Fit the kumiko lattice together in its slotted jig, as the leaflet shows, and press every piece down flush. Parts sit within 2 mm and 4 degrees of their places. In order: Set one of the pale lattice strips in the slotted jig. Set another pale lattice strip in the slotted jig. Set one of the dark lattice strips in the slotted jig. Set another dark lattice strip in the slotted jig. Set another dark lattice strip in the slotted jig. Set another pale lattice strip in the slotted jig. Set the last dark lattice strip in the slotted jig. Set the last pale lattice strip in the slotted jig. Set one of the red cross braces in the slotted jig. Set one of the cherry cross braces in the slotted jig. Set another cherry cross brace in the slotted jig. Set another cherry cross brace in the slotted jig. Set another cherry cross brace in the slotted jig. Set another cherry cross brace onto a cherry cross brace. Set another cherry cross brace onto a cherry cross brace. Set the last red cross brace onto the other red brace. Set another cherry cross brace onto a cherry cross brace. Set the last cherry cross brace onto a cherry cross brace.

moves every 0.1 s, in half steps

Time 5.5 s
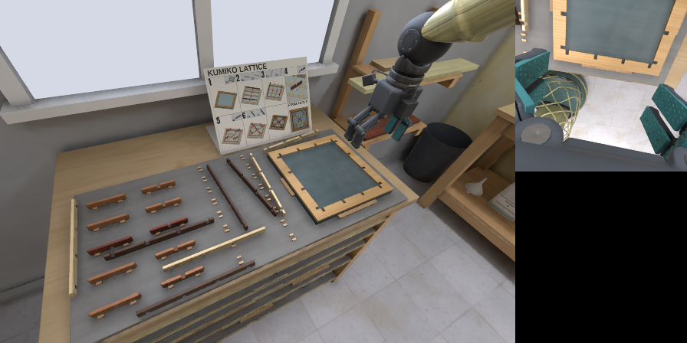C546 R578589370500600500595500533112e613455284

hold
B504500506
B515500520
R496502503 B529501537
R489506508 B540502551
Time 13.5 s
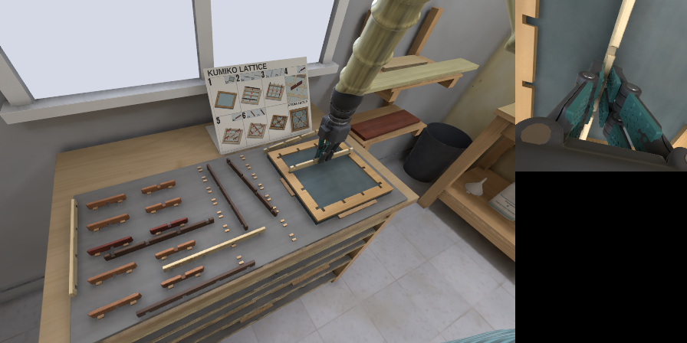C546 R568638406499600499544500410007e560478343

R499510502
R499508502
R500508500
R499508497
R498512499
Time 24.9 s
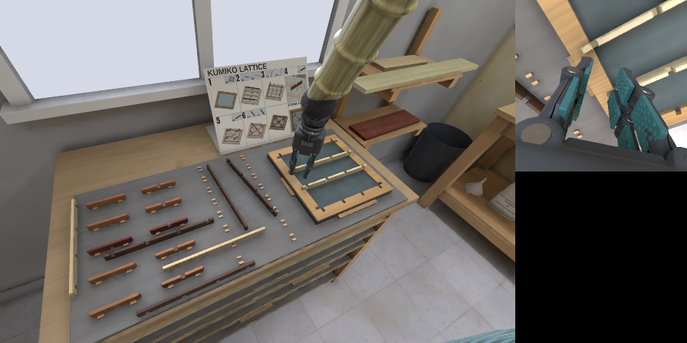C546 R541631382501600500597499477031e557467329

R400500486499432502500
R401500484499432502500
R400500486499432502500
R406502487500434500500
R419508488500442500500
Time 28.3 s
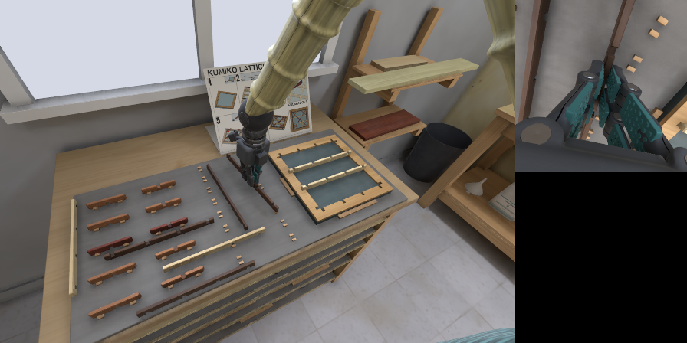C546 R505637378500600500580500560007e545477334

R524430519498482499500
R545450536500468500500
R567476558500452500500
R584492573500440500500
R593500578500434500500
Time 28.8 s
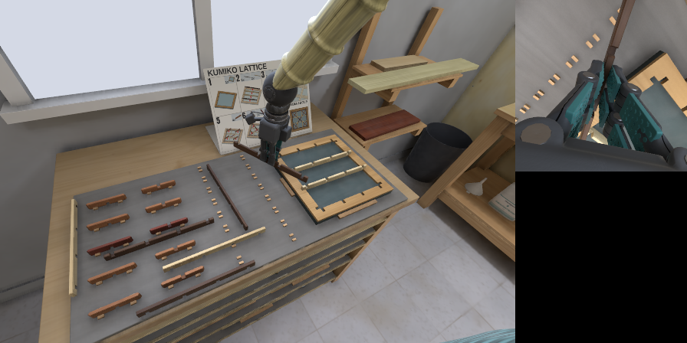C546 R518628389500600500554501584007e568472340

R595500579501432498500
R594500576501432498500
R593500578501432498500
R593502578500432500500
R591502577500434500500e627548541
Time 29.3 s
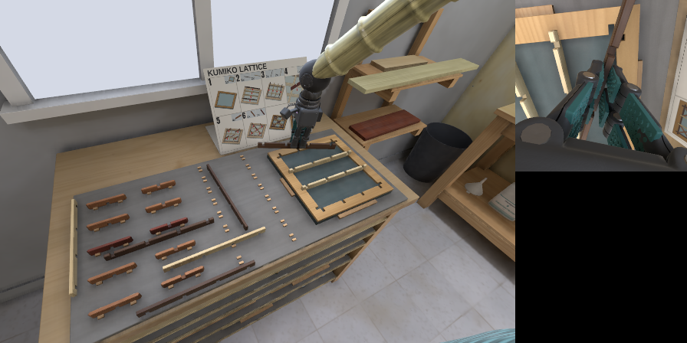C546 R546628413499600499487501599007e602481355

R581508567502440501500e608550534
R564516555503452499500e581546527
R541530534501468498500e540540522
R519538516501484498500e508530520
R504532504e493518514
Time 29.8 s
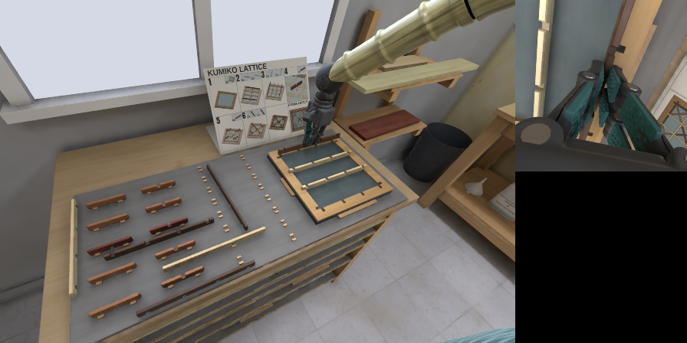C546 R559635424500600499456501590007e620493363

R497518501e492508507
R498506499e496502503
Re499500502
hold
hold
hold
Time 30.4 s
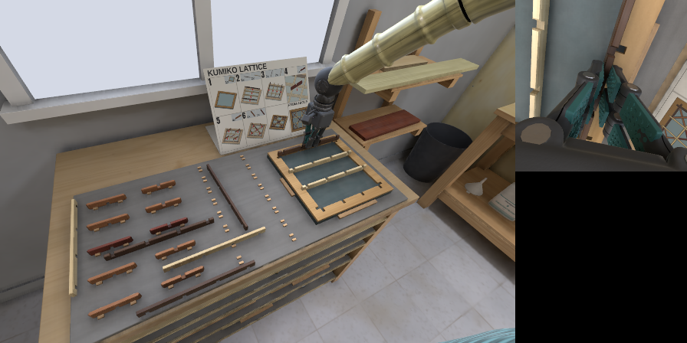C546 R559637424500600500456500590007e619494364

R498502499
R498506499
R498510499
R498510499
R498508499
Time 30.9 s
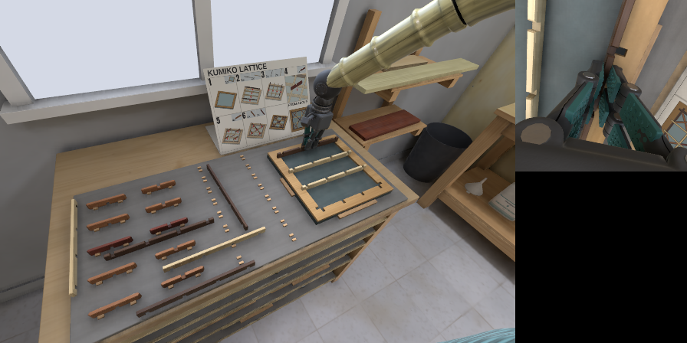C546 R559639424500600499456500590007e619495365

R500508500
R500508500
R498510499500500500500
R499510497
R500500500
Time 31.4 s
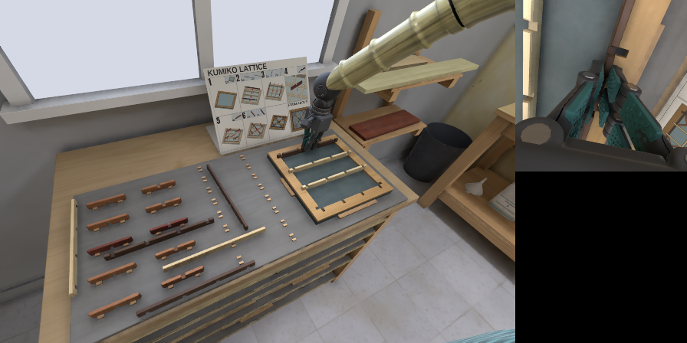C546 R559641424500600500456500590007e618496366

hold
hold
R498500499
hold
hold
R498500499500500500511
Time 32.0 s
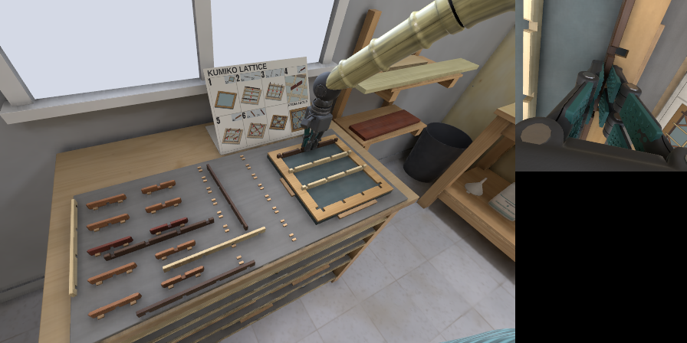C546 R559641424500600499456500590008e618496366

hold
hold
R501498498
hold
R500490500
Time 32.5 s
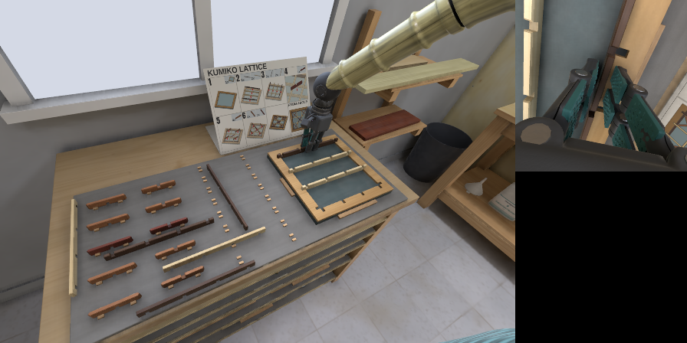C546 R559640424500600499456500590019e618496366

R498480499
R494464495
R487452487500500500512
R464462469
R443480449
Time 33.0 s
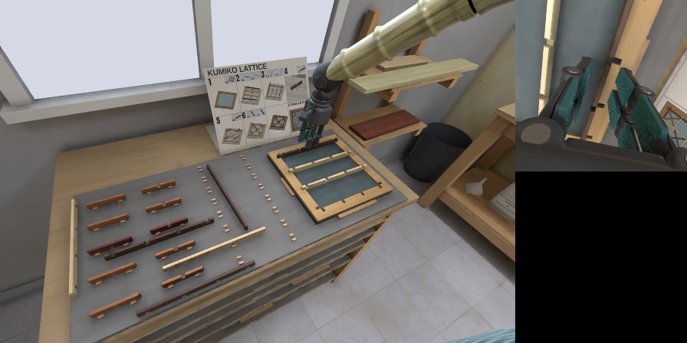C546 R554632419500600499456500590031e618490362

R421494434
R409498423
R405498417e423476484
R403498416e422478481
R405500417e419480479
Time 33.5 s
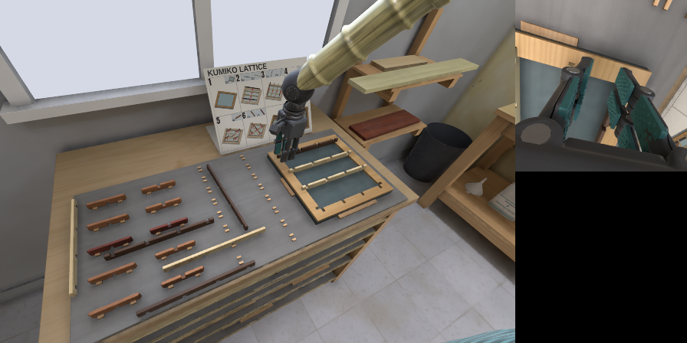C546 R532631400500600500456500590031e598483357

R403500416e416480476
R402498418e417482474
R403498416e416486471
R405498417e417488470
R405500417e418492468
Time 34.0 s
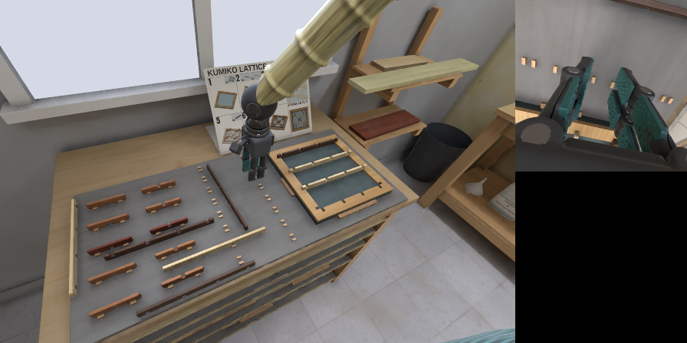C546 R504631375501600500456501590031e573478349

R404500419e418494463
R403500416e419498462
R403498416e421500461
R405498417e424502460
R404498419e425504458
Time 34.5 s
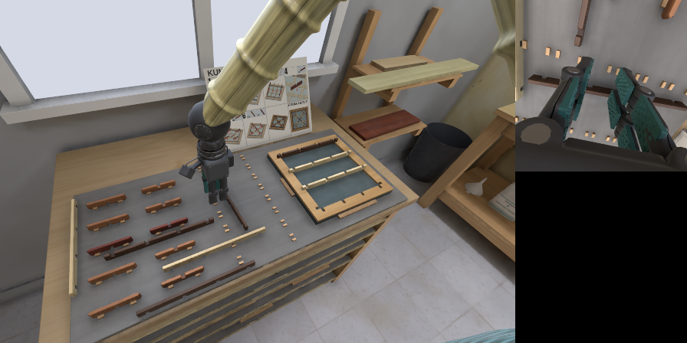C546 R478631353501600500456501590031e550477338

R404498419e427508454
R405500417e428510453
R406500420e431514454
R416506427e436516462
R430512438e445518468
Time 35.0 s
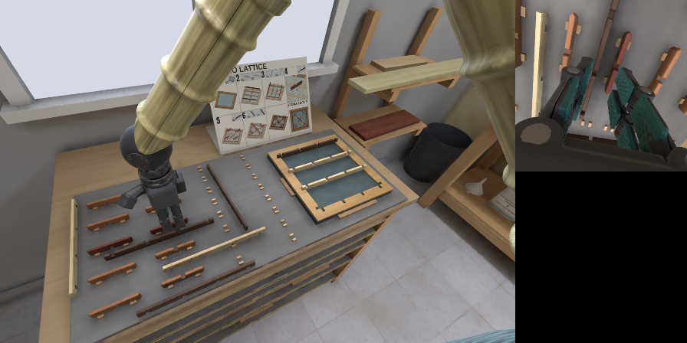C546 R456632333501600500456501590031e530480325

R454510462e463514479
R476506481e482510491
R492502494e495504497
R499502497502498501500e500502500
R500500500e501500503
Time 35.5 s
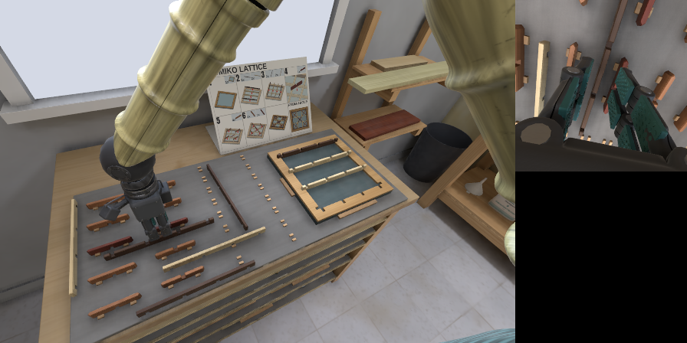C546 R449634327501600500455500589031e524483321

R500500500500500500500e501500503
Re502500501
hold
hold
hold
R500500500500500500485
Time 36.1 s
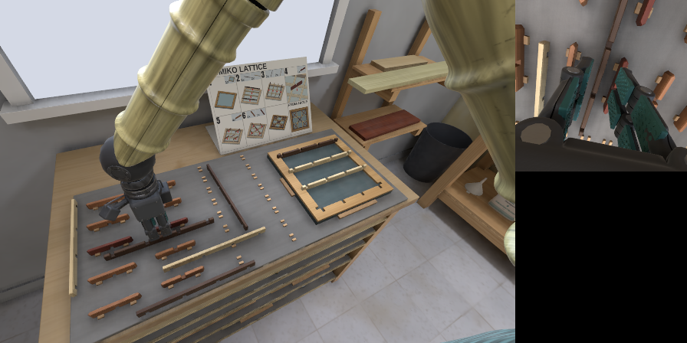C546 R449634327501600500455500589031e525483322

hold
hold
hold
R501504498
R502514501
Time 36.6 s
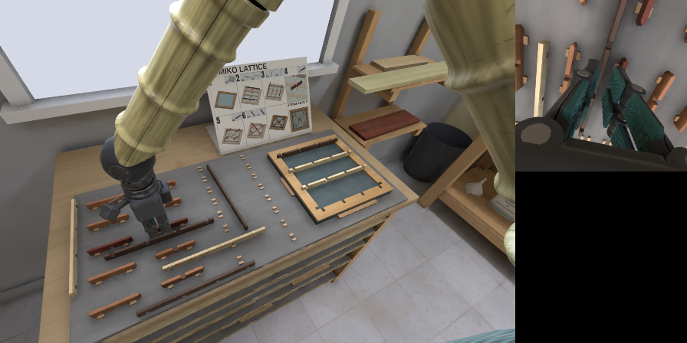C546 R449634327501600500455500589016e525483322

R502526501
R500538500
R500540500
R500534500
R500522500
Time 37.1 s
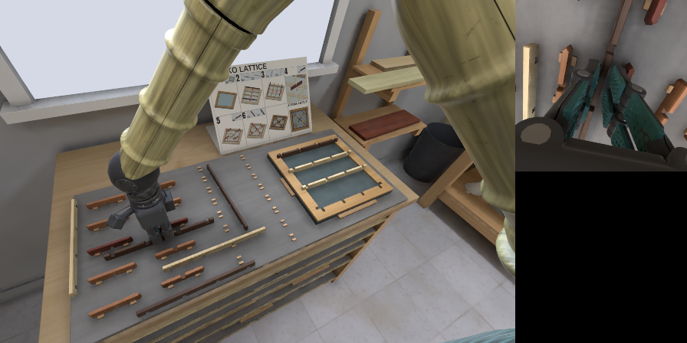C546 R449643327501600500455501589016e520488323

R500512500
hold
hold
R500500500500500500485
hold
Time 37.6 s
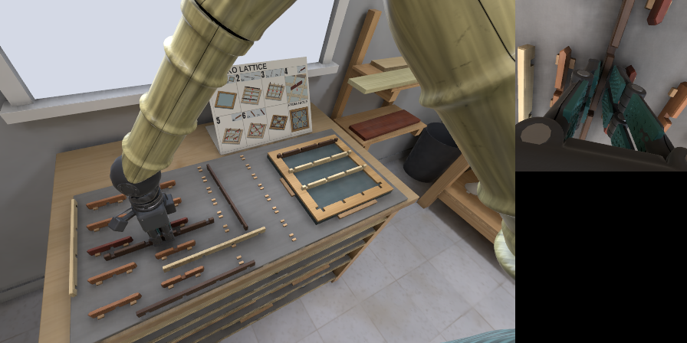C546 R449645327501600500455500589015e519489323

hold
hold
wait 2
R501490498
R501476498
R503450499
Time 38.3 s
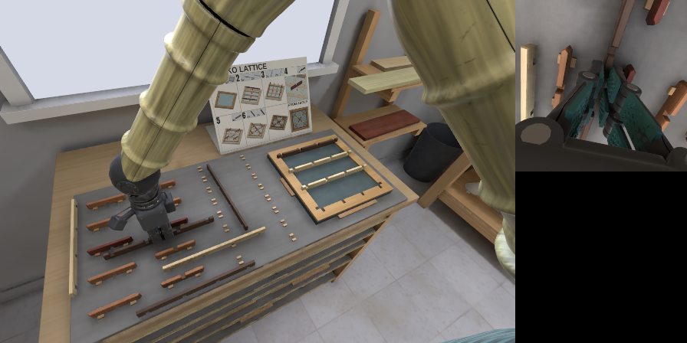C546 R449643327501600500455500589007e520488322

R508430502
R530432508
R555448516
R585472527
R607490536
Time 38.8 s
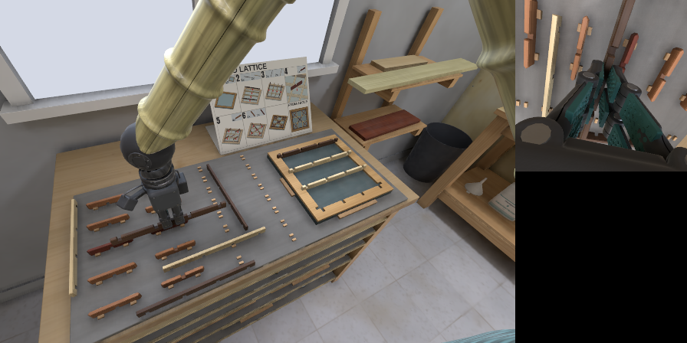C546 R461628331500600500455500589007e535476323

R618498537
R622500538
R623500537
R621500536
R623500537
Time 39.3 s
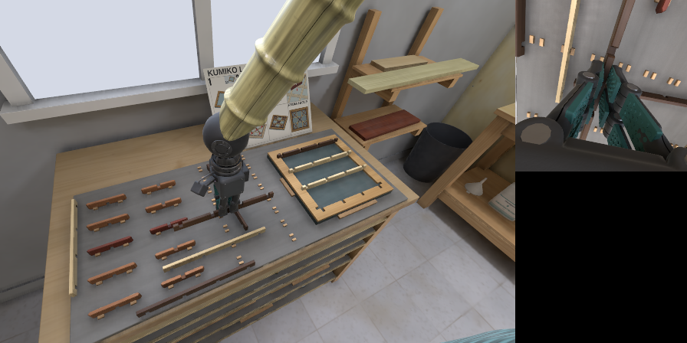C546 R493628341500600500455500589007e556468329

R623500537
R623500537
R622500538
R622500538
R622498538
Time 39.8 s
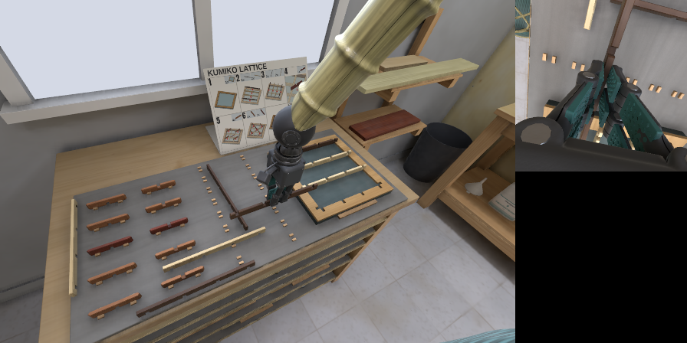C546 R523628350500600500455500589007e579464334

R623498537
R623500537
R623500539e599500507
R623500539
R623500539
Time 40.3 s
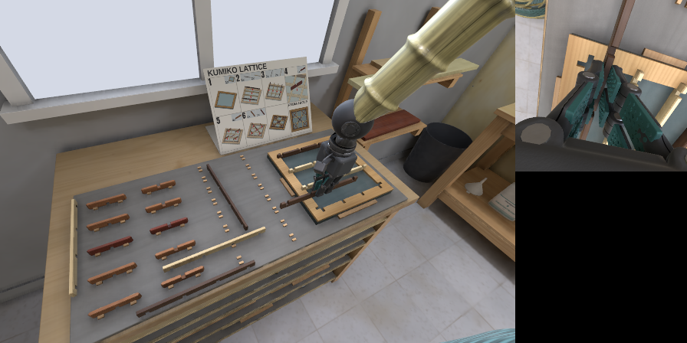C546 R560628362499600499455500589007e608463336

R620500537
R604506534
R584516529
R553530520
R526538511
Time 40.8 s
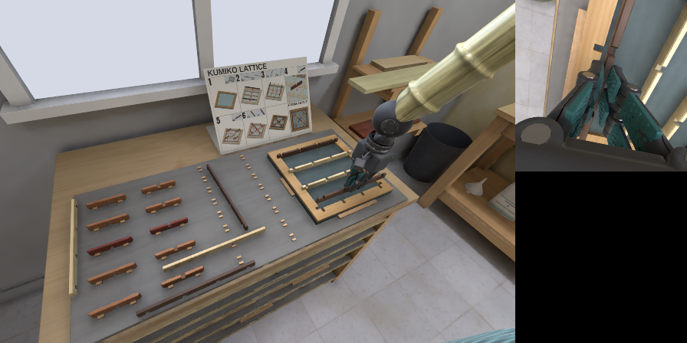C546 R584632370499600499455500589007e627467337

R509530504
R502518501
hold
hold
hold
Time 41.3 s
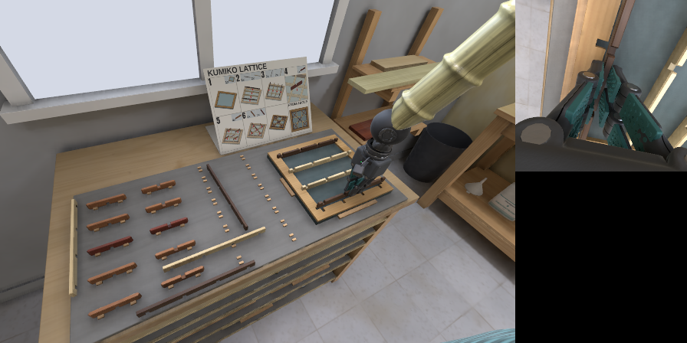C546 R586637370500600500455500589007e622469340

R500500500
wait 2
R498502499
R498506499
R499508502
R499508502
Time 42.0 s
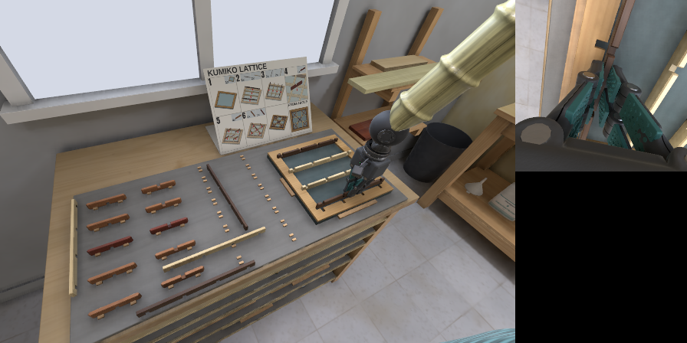C546 R585638370500600500455500589007e621469341

R500508500
R501508498
R498510499500500500500
R498510499
R500510500
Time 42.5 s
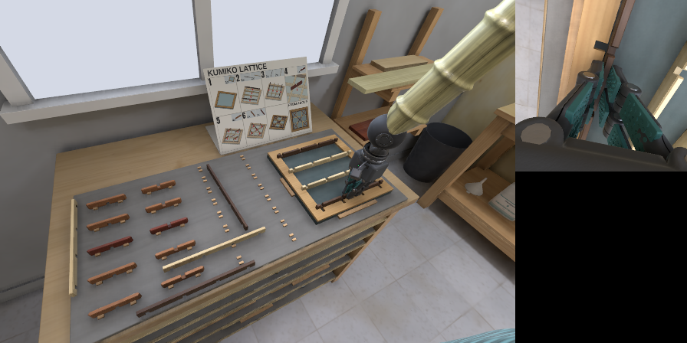C546 R585641370500600500456500590007e618471343

R500500500
hold
R500500500
hold
hold
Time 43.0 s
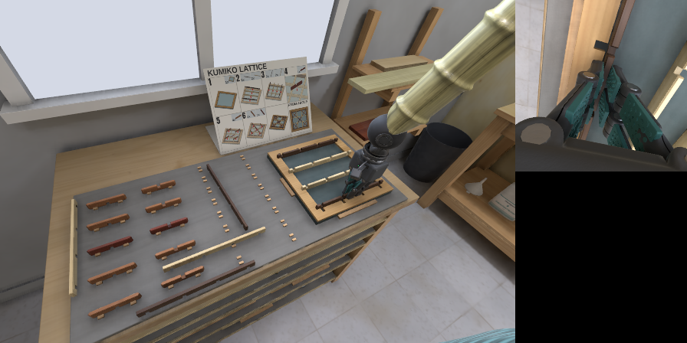C546 R586641370500600500456500590007e618471343

hold
R500500500500500500511
hold
hold
hold
R498498499
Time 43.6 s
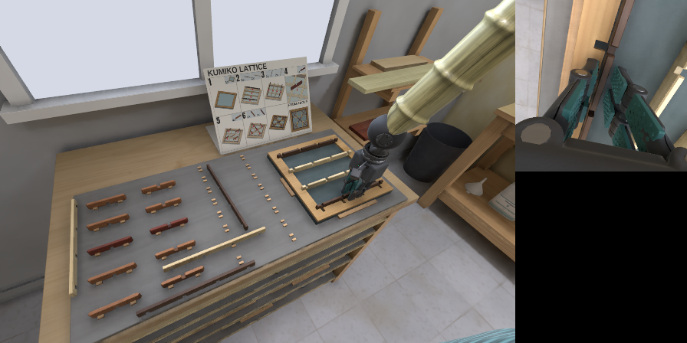C546 R586641370500600500456500590019e618471343

R498490499
R498480499
R492466498500504500500
R479454498500510500512
R445462497500524500500
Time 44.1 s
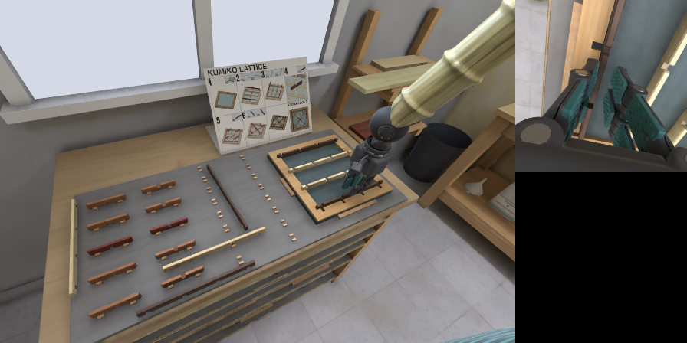C546 R584635370500600500458500591019e622467338

R411482496500538500500
R383496497498548499500
R369498497500552500500
R367498494500556500500
R367498494501558503500
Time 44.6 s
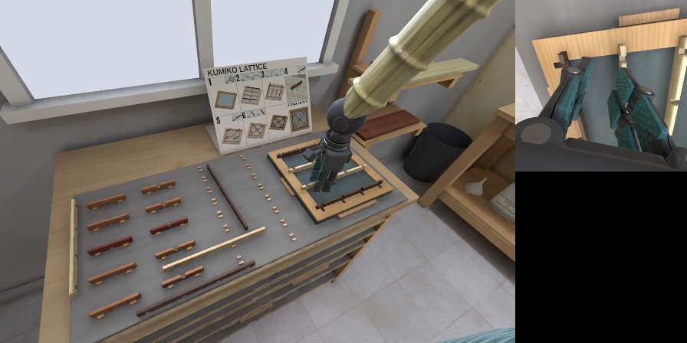C546 R554631369501600500502500600031e591464337

R364500495501558503500
R366500496499556502500
R366500496499556502500
R366498496501558503500
R364500495501558503500
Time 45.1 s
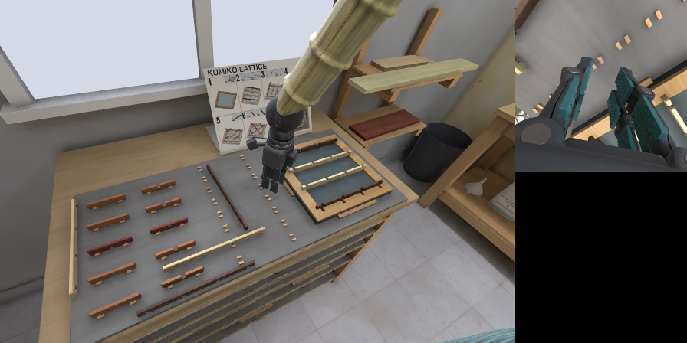C546 R518631367501600500553500585031e559467330

R366500496501556503500
R377504495499552502500
R393510496499546502500
R427512499501532503500
R460508500501518503500
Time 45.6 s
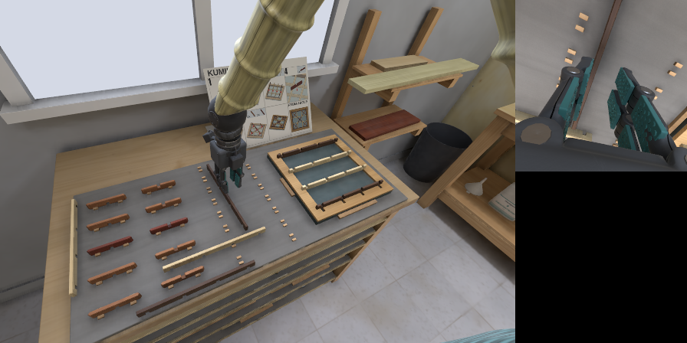C546 R488633366501600499584500555031e534475321

R484504501
hold
R500500500500500500500
hold
hold
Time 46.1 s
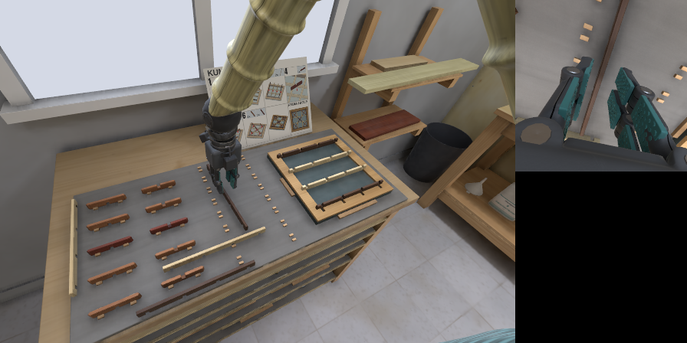C546 R486634366501600499586500552031e533476321

R502508501
R502520501
R500532500
R500540500
R501538498
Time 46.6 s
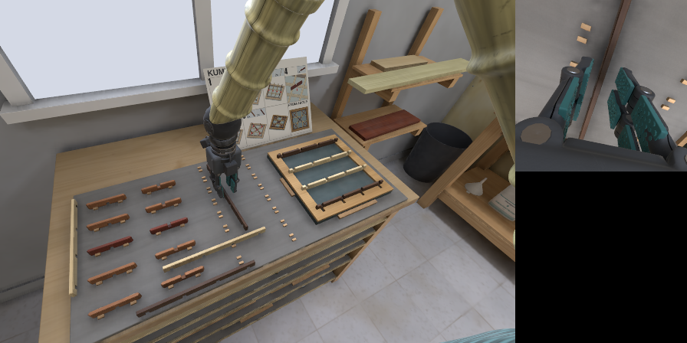C546 R486640366501600499585500552031e530479324

R500530500
R501518498
R501508498
R500502500
hold
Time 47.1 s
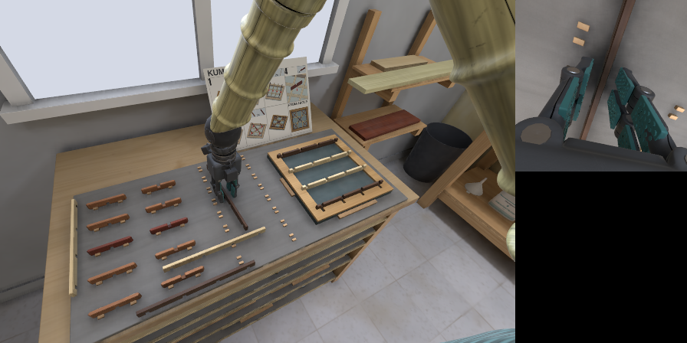C546 R486645366500600499586500552031e528482326

R500500500500500500470
hold
hold
hold
hold
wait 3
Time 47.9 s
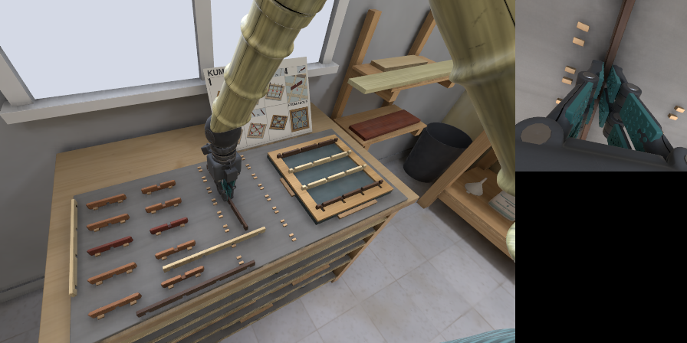C546 R486645366500600499586500552007e528482326

R500488500
R500472500
R504444500
R514424503
R541432512500502500500
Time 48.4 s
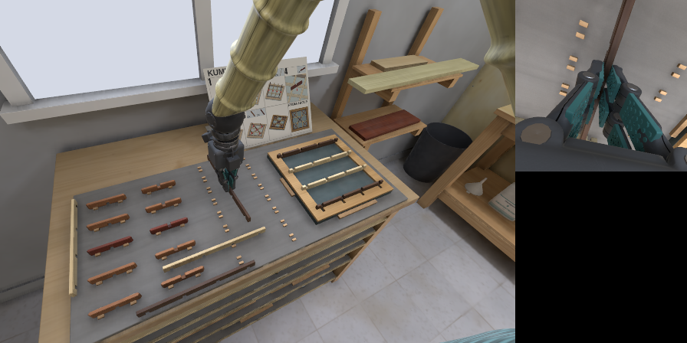C546 R488632367500600500586500552007e534475321

R571456520500504500500
R601480530500504500500
R623494537498504499500
R632500537498506499500
R634500536501506498500
